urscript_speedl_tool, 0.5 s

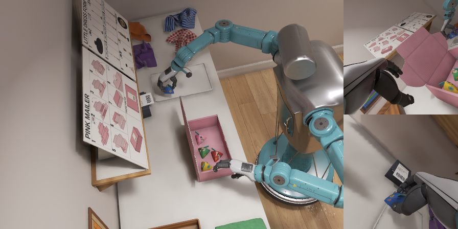R -179 1326 1135, -1 100 0, -99 -1 -16, 29, tips 15 25 124, 21 72 125, 4 67 125. L 63 1220 590, -55 82 16, 79 57 -23, 66, tips 15 -7 125, 21 -87 126, 4 -87 125. Base. Camera 2213, -10 80 59, 99 12 0

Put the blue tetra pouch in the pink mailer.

speedl(in_tool([0.208, -0.195, -0.035, 0.01, 0.00, -1.10]), a=5) # right
rq_move(221) # right
set_thumb([0.000, 0.002, -0.001]) # right
set_index([0.000, 0.000, 0.000]) # right
set_middle([0.000, -0.003, 0.000]) # right
speedl(in_tool([0.000, 0.000, 0.000, 0.00, 0.00, 0.00]), a=5) # left
rq_move(79) # left
set_thumb([0.000, 0.000, 0.000]) # left
set_index([0.000, 0.000, 0.000]) # left
set_middle([0.000, 0.000, 0.000]) # left
set_base([0.000, 0.000, 0.000])
